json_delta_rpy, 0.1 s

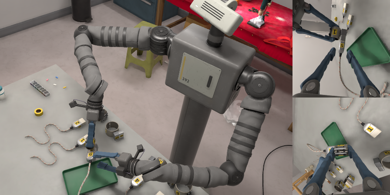R 511 -254 918, 38 17 -91, -72 -56 -41, 40. L 555 -162 909, 17 -91 -38, 2 39 -92, 40. Camera 1060 340 1956, -62 -38 -69, -59 80 8

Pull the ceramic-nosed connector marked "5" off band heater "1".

{"right": {"grip": 0.01}, "left": {"position": {"x": 1.5, "y": -7.0, "z": -2.9}}}
